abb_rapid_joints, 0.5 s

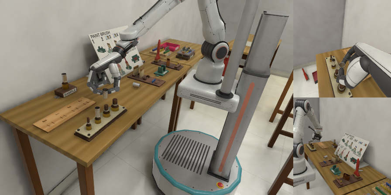R joints -47 21 111 -91 -28 125, 386 569 112, -34 37 -87, 67 74 5, 7, tips 24 46 154, 25 84 156, 9 64 88, -15 60 80, -31 59 72. Torso joints 463. Base. Camera -83 1166 535, 36 -79 -49, -89 -45 8
MoveAbsJ [-47.1,21.2,111.1,-91.3,-28.1,124.6], vmax, fine, tool0;
g_MoveTo 7.2;
Set_thumb [24.4,45.6,153.7];
Set_index [25.4,83.7,156.5];
Set_middle [8.7,64.4,88.4];
Set_ring [-14.5,60.3,79.6];
Set_little [-31.1,59.0,72.4];
Set_torso [463.3];
Set_base [0.0,0.0,0.0];

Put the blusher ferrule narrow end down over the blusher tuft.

MoveAbsJ [-46.8,25.7,109.6,-84.2,-34.6,126.4], vmax, fine, tool0;
g_MoveTo 0.0;
Set_thumb [26.4,56.3,150.0];
Set_index [27.2,71.8,150.6];
Set_middle [8.8,64.5,88.4];
Set_ring [-14.8,60.7,78.9];
Set_little [-30.4,58.9,72.5];
Set_base [0.1,0.1,0.0];
